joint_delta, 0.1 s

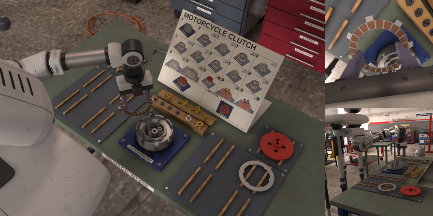R joints -77 103 76 121 72 95 78, 622 99 109, 0 1 -100, 82 -57 0, 66. Torso joints 573. Base. Camera 34 -474 1026, 51 40 -76, 62 -79 0

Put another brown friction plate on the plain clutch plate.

R546504492536483490473503 B500500500
